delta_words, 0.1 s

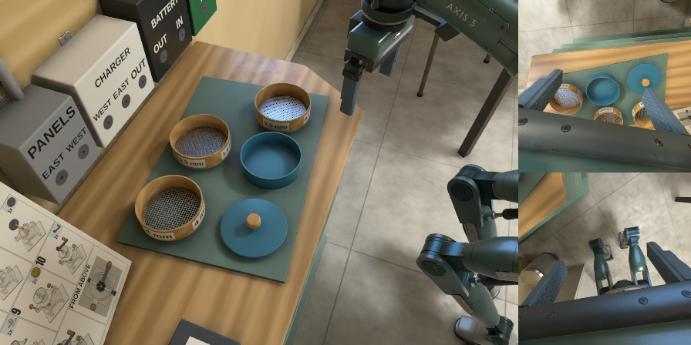R 401 436 837, 0 100 0, 64 0 77, 110. L 164 454 517, 0 100 0, -64 0 -77, 110. Base. Camera 776, -2 80 61, 100 2 0

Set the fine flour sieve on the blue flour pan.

R away 1 tipaway 0 L away 1 B546517473
